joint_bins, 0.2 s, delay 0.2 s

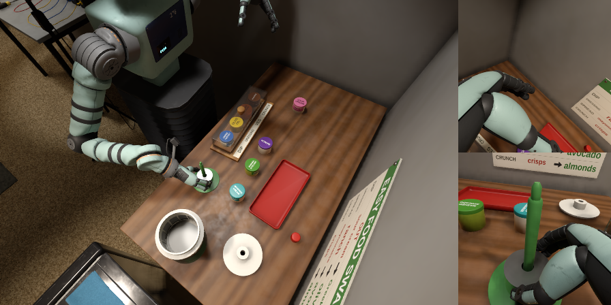R joints -13 37 4 125 58 -62 65, 388 -297 35, 22 58 -79, 93 -37 -1, 46, tips 12 10 104, 18 68 105, 3 69 105. L joints 127 47 -75 118 110 -109 -143, 433 -30 452, 57 -64 -51, -57 -76 32, 81, tips 13 10 103, 18 -89 104, 3 -89 105. Torso joints 293. Camera 667 -538 778, -29 43 -86, 86 51 -4

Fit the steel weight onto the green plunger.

128 128 128 128 128 128 128 98 128 128 128 128 128 128 128 128 128 128 128 128 128 128 128 128 255 128 128 128 128 128 128 128 128 128 128
